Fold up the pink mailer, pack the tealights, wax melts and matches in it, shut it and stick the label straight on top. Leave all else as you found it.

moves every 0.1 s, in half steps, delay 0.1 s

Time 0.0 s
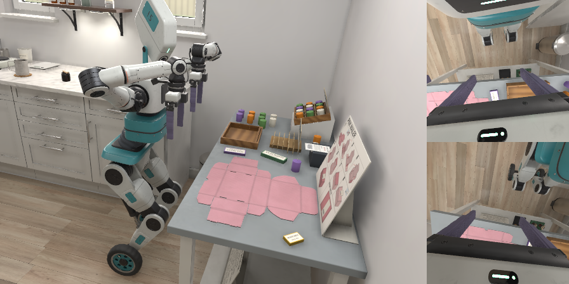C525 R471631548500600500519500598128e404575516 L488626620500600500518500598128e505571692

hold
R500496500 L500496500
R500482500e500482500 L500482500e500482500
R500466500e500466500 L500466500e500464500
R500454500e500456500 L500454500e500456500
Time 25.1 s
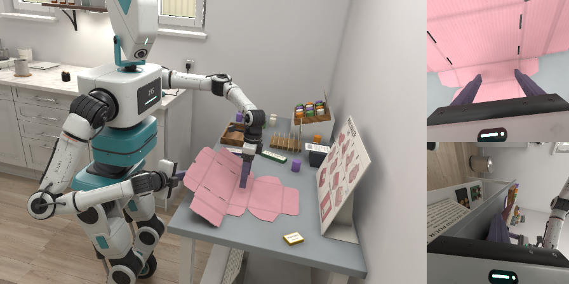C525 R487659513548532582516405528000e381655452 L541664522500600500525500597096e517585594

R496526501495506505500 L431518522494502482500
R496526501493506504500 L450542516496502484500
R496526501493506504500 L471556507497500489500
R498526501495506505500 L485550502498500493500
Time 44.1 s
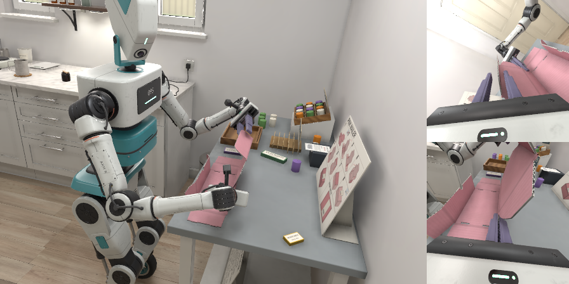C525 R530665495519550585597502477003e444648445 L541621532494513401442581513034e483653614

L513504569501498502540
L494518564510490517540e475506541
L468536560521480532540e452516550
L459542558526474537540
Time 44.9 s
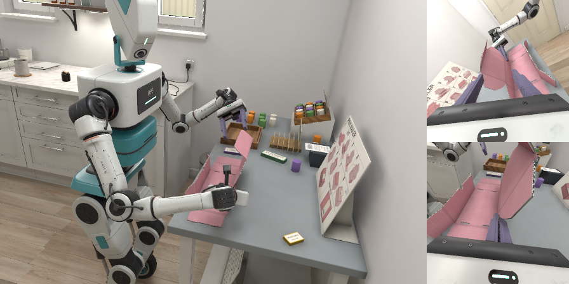C525 R530665495519550585597501477003e444648445 L531634559510537408413549510105e465654636

L459560531527476540500e463494532
L461566525527476540500
L462570521525476539500
L460572519525474539500
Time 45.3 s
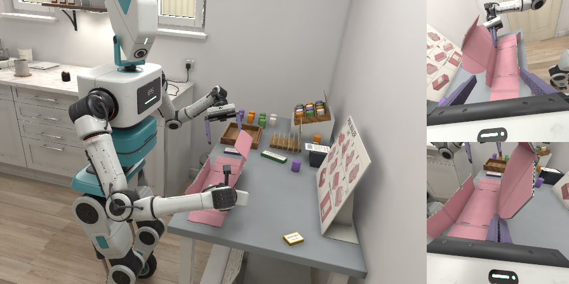C525 R530665495519550585597501477003e444648445 L523646565512556418403523501127e458653641

L463566515524476537500
L477540509514486524500
L493514502
L500502500
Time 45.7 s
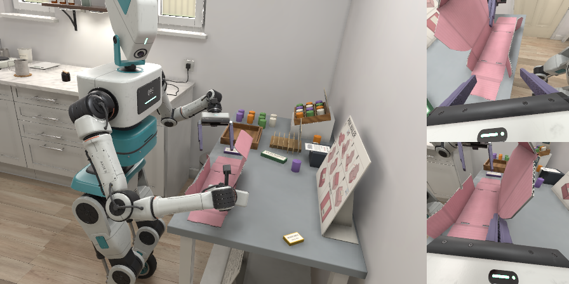C525 R530665495519550585597501477003e444648445 L516658568509570429401499486127e454652645

hold
hold
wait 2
L502502499
hold
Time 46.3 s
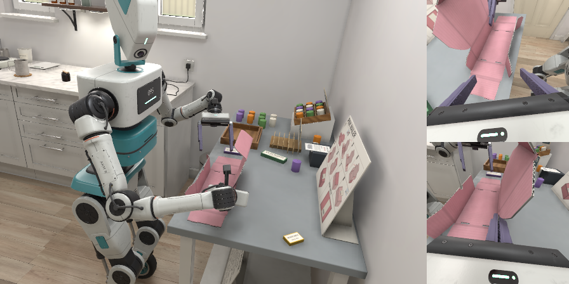C525 R530665495519550585597501477003e444648445 L516659568509570430401499486127e454652645

hold
hold
L502522478
L505544458e497520472
L519544457e510518469
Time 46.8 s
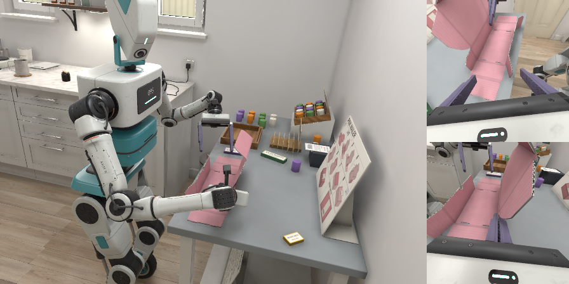C525 R530665495519550585597501477003e444648445 L516661566509570429401499487127e454653644

L537532468e527510474
L556518483e543502476
L564506492500502500500e555494477
L550502490500516500500e565486479
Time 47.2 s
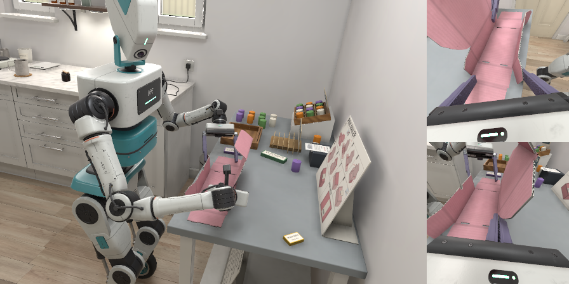C525 R530665495519550585597501477003e444648444 L523668559508570429401498487128e459655638

L531502485500532498464e569480478
L511502482500542498500e568478478
L491500477500546500500e558480476
L472500472498532500500
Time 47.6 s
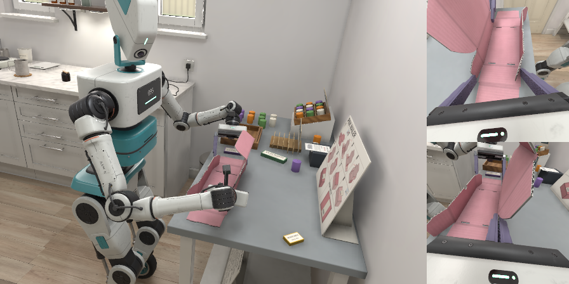C525 R530665494520550584597501476003e444648444 L532668558494571430400498507125e474651634

L465500468496518499465
L472500472496510501500
hold
hold
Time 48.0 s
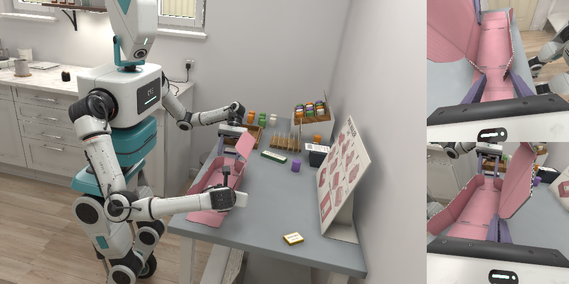C525 R530665493521550584597501475003e443648444 L527668555485571432402498520067e476651632

L499502489498502500490
L496502476498502500490
L493500463498502500490
L491500452494500500490
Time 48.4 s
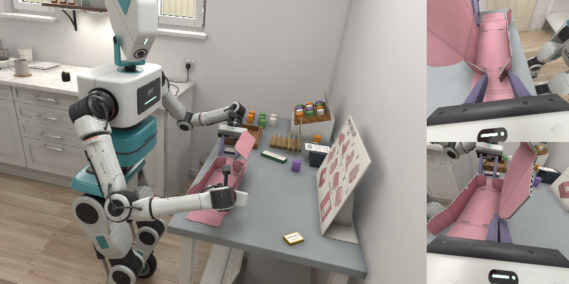C525 R531665494521550584597501475003e443648444 L526668552483571432402498522056e477651630

L491500452489498501500
L493500447485498502500
L493498440481496503531
L495498439476494504500e477526467
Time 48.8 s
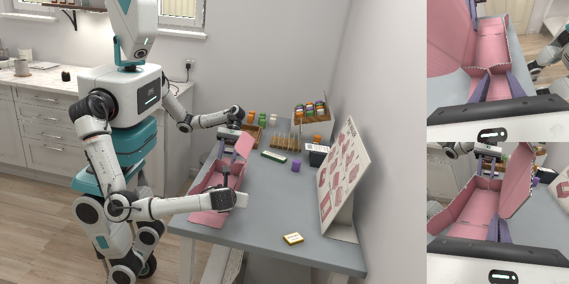C525 R531665492522550584597499475003e443648444 L524669546481568429403498524046e477652628

L495498439476492504500e473526466
L493502463483494504500
L496500476485496502532
L497500487
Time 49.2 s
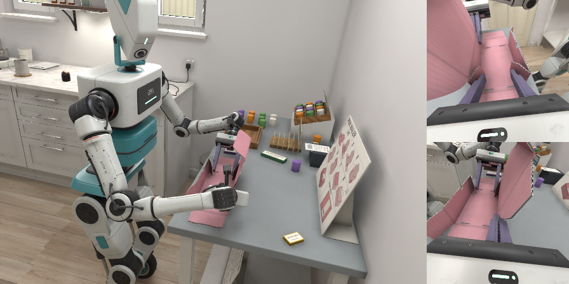C525 R530665494519550584597501478003e445647444 L523668536480556420403498522078e473656622

hold
hold
L500502500500500500490
L502502500502500500490
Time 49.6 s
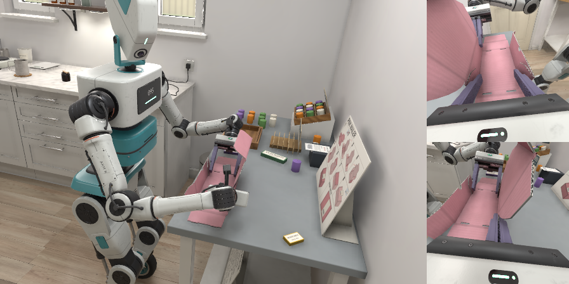C525 R530665495519550584597501477003e444648444 L522668534481553418402498522092e472657622

L501500502504500499490
L503490505509500498500
L502474509516500496490
L504446516526500494490
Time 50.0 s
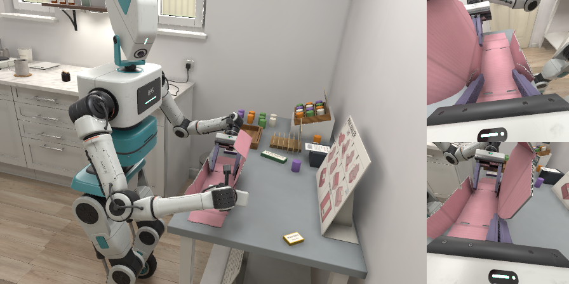C525 R530665495519550585597501477003e444648444 L523667535481558420402498521081e473656622

L506426524535500492460e578446512
L512434549544500490460e588418535
L517456572548500490540e581398556
L521482588550500490540e560400557
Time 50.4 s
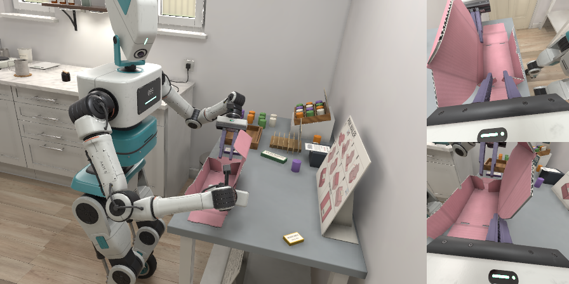C525 R530665495519550584597501477003e444648444 L524653543486579441402499521032e488645626

L522508592550502490540e539412549
L521534586548502490540e526424542
L520554577548500490540e518436534
L519564571548500490540e518444519
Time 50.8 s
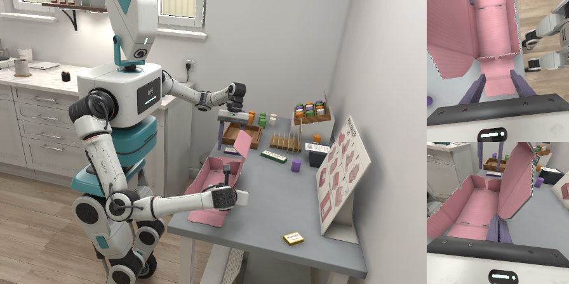C525 R530665495519550584597501477003e444648444 L529659565495598479402499521072e499621639

L517562564544500489540e516452510
L510538540527500492540e509474504
L503512513509500498539
hold
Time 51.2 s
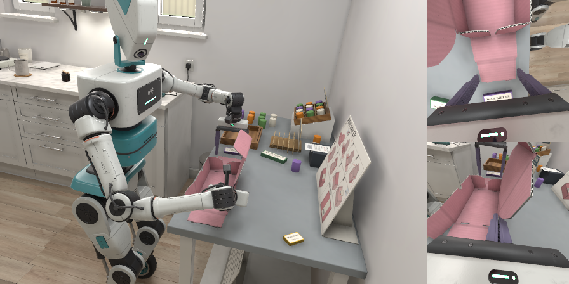C525 R530665495519550584597501477003e444648444 L531667574500600500402500520121e501615640

L500500498
hold
hold
L500514500
L500526500
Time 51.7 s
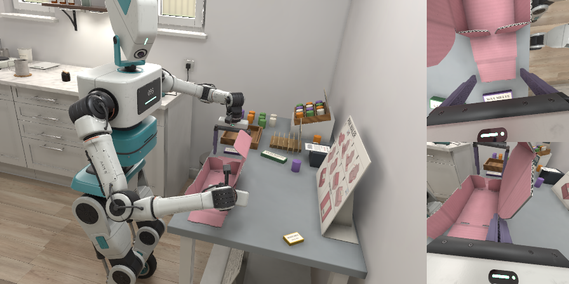C525 R530665495519550584597501477003e444648444 L531667574500600500402500520128e501615640

L501530502
L501528502
hold
L502506500
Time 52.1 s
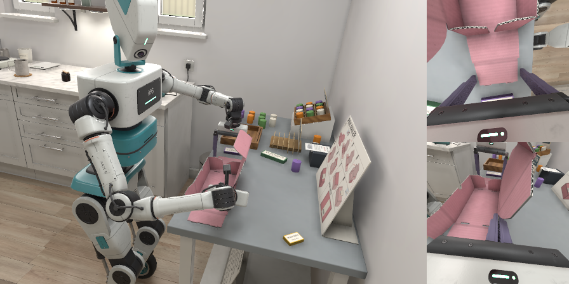C525 R530665495519550584597501477003e444648444 L531673574499600500402499520128e500617641

hold
L500500500500500500488
hold
hold
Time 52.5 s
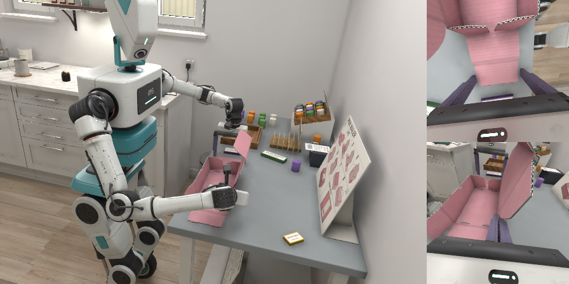C525 R530665495519550584597501477003e444648444 L531673574499600500402499520128e500617641

hold
hold
hold
L500486498
L500460494
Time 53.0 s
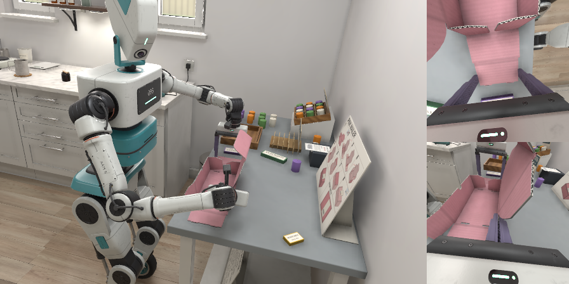C525 R530665495519550585597501478003e444648444 L531673574499600500402499520116e500617641

L498440485e518464494
L495438478e525446490
L494442474e526442486
L492446467e526444480
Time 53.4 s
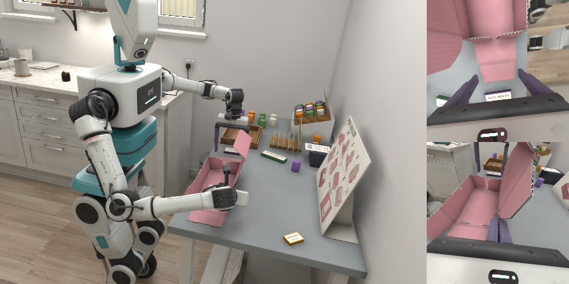C525 R530665495519550585597501478003e444648444 L531661570500600500402500520116e504610639

L491450461e526444471
L489454454e523456467
L491468461e518468471
L497486481
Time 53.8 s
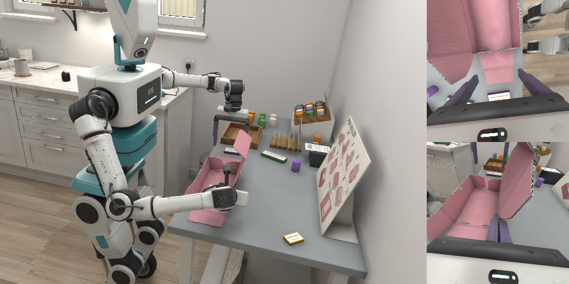C525 R530665495519550585597501478003e444647445 L528649561500600500402500520116e510597632

hold
hold
hold
hold
L500502500500500500512
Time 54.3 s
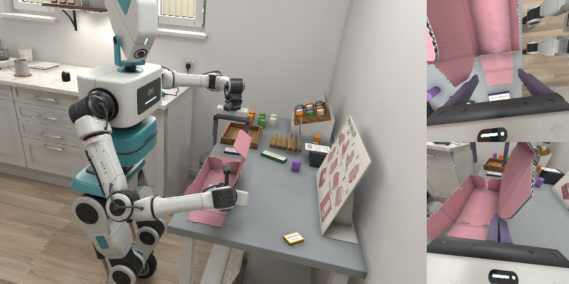C525 R530665495519550585597501478003e445648444 L528649560500600500402499520116e510596631

hold
hold
L502500500
L503500503498504500500
L506496518498524493500
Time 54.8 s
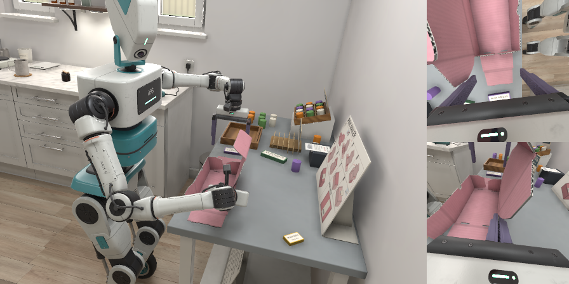C525 R530665495519550585597501478003e445648444 L528649560500600500402500521128e510597632

L508494535498546485460
L510494544496556483460
L510496544498558483460
L510500542498558483500
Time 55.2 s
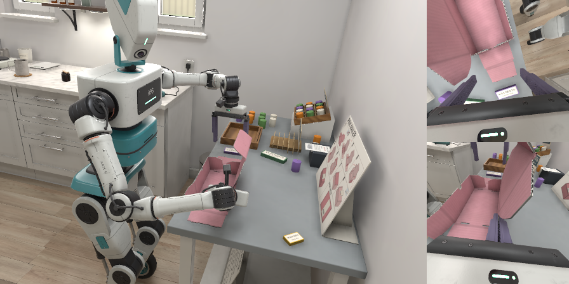C525 R530665495519550585597501478003e445648444 L530648567508600497413509548128e506596640

L508504541496558483460
L506510541496556483460
L504516540498556483460
L505524538496558484460
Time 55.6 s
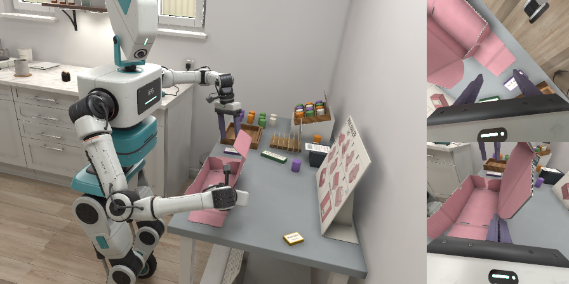C525 R530665495519550584597501478003e445648444 L531649576519597488443521580088e495596654

L504528534493558486460
L501538527489556487471
L500548516484556490500
L500560506480556497500
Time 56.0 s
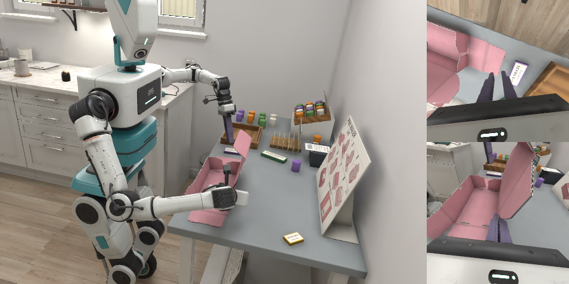C525 R530665495519550585597501478003e445648444 L532655583522594473485530594020e480596667

R498508500500500500500 L499562496475552500500
R496504499499500496500 L495528478476532496500
R494498500498500491500 L489488462478510490528
R494492500497500487500 L481464452478502490500
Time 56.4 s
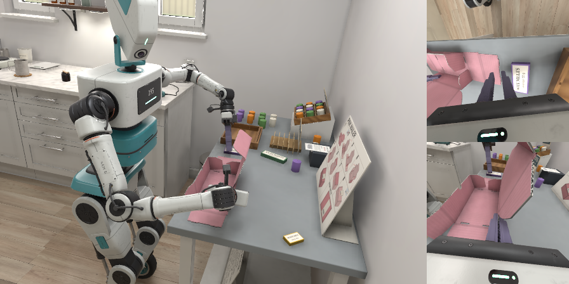C525 R530665495520550584597499478003e443649444 L531665581512586450519548586020e473597671

R496486499497500487500 L479458451477502492500
R496486499497500487500 L478460449475502494500
R496486501497500487500 L475462444475504494500
R494486500497500487500 L474466440475504494500
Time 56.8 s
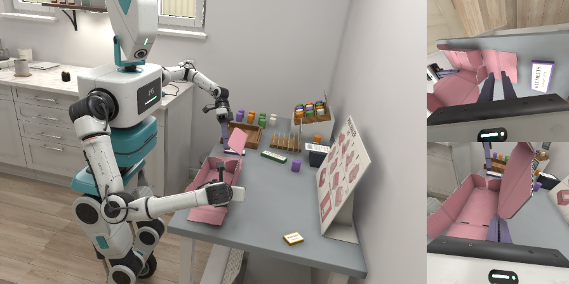C525 R529662495524550583597491477003e440649443 L527657571516576437523559577020e470595672

R494488500497500487500 L474474440475504494500
R496488501499500487500 L474486442479504493500
R496488501499498487500 L477496445486502490500
L484504449e526516486
